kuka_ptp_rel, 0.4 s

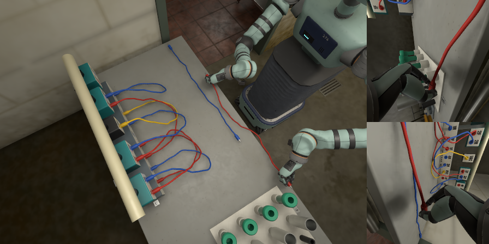R joints 67 9 -25 87 27 -140 56, 635 -136 60, 4 -72 -69, 100 5 0, 3, tips 13 29 104, 14 51 106, 6 38 53. L joints 110 82 -111 100 61 -77 70, 624 463 61, 2 72 -70, -100 2 0, 5, tips 13 -26 104, 14 -49 105, 5 -38 53. Torso joints 132. Base. Camera 1003 280 912, -15 -30 -94, -87 50 -2

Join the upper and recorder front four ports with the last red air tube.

R: PTP_REL {A1 5.22, A2 1.51, A3 5.38, A4 6.65, A5 10.46, A6 -6.33, A7 -10.87}
R: GRIP(0.0)
L: PTP_REL {A1 7.68, A2 7.61, A3 3.70, A4 6.31, A5 3.79, A6 5.99, A7 -15.47}
L: GRIP(0.0)
L: SET_thumb({thumb_x 1.2, thumb_y -0.9, thumb_z 0.1})
L: SET_index({index_x 0.4, index_y 1.3, index_z -0.6})
